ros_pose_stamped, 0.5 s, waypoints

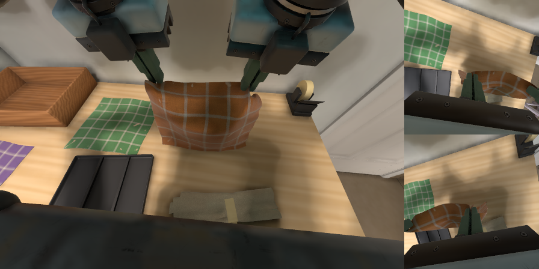R 433 -57 275, 32 7 -94, 1 -100 -8, 3. L 436 111 279, 31 -9 -95, -1 -100 9, 2. Base. Head 5 55. Camera 208 6 429, 57 5 -82, 9 -100 0
right_pose: {position: {x: 0.4330, y: -0.0571, z: 0.2753}, orientation: {x: -0.986, y: 0.004, z: -0.164, w: 0.038}}
right_gripper: {position: 0.0027}
left_pose: {position: {x: 0.4363, y: 0.1115, z: 0.2786}, orientation: {x: 0.987, y: 0.005, z: 0.156, w: 0.047}}
left_gripper: {position: 0.0017}
base: {forward: 0.0000, left: 0.0000, turn_left: 0.000}
head: {pan: 0.087, tilt: 0.961}

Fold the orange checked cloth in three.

right_pose: {position: {x: 0.4250, y: -0.0568, z: 0.2499}, orientation: {x: -0.990, y: 0.001, z: -0.135, w: 0.040}}
right_gripper: {position: 0.0047}
left_pose: {position: {x: 0.4285, y: 0.1117, z: 0.2534}, orientation: {x: 0.991, y: 0.008, z: 0.127, w: 0.050}}
left_gripper: {position: 0.0000}
base: {forward: 0.0001, left: 0.0001, turn_left: 0.000}
